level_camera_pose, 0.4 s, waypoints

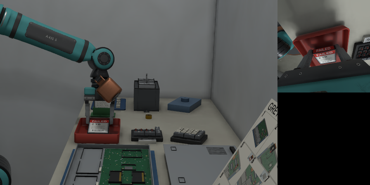R -131 462 1613, 0 98 -21, 100 0 2, 74. Camera 501, 1 21 98, 100 -2 0
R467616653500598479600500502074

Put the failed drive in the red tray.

R467621654500598483600500502063
